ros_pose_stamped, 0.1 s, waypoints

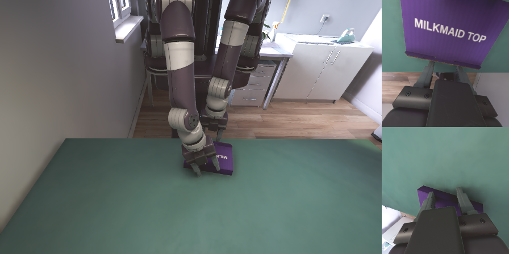R 472 -74 28, 10 39 -92, -5 -92 -39, 54. L 337 -27 33, 0 0 -100, -32 -95 0, 54. Base. Camera 814 -234 516, -74 19 -64, 20 98 6
right_pose: {position: {x: 0.4723, y: -0.0737, z: 0.0277}, orientation: {x: -0.978, y: 0.036, z: -0.042, w: 0.199}}
right_gripper: {position: 0.0542}
left_pose: {position: {x: 0.3368, y: -0.0271, z: 0.0333}, orientation: {x: 0.987, y: -0.162, z: -0.002, w: 0.001}}
left_gripper: {position: 0.0536}
base: {forward: 0.0000, left: 0.0000, turn_left: 0.000}

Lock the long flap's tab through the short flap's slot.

right_pose: {position: {x: 0.4710, y: -0.0735, z: 0.0239}, orientation: {x: -0.980, y: 0.040, z: -0.039, w: 0.191}}
right_gripper: {position: 0.0536}
left_pose: {position: {x: 0.3376, y: -0.0270, z: 0.0329}, orientation: {x: 0.987, y: -0.162, z: -0.003, w: 0.000}}
base: {forward: -0.0005, left: -0.0001, turn_left: 0.000}
